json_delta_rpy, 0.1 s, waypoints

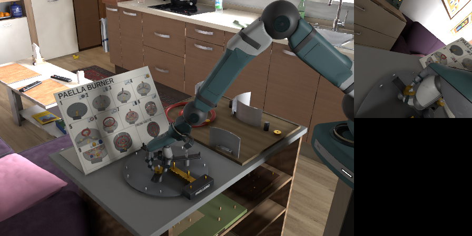R 609 -205 62, 0 0 -100, 93 -37 0, 14, tips 16 27 124, 15 67 125, 6 45 64. Base. Camera 778 742 751, -21 -86 -46, -97 23 1

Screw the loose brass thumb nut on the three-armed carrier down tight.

{"arm": {"position": {"x": 0.0, "y": -0.2, "z": 0.8}, "rotation": {"roll": 0.1, "pitch": 0.0, "yaw": 0.1}, "grip": 0.21, "thumb": {"thumb_x": -3.5, "thumb_y": -4.2, "thumb_z": 0.0}, "index": {"index_x": 3.5, "index_y": 4.2, "index_z": 0.0}, "middle": {"middle_x": 0.0, "middle_y": 0.0, "middle_z": 2.1}}}
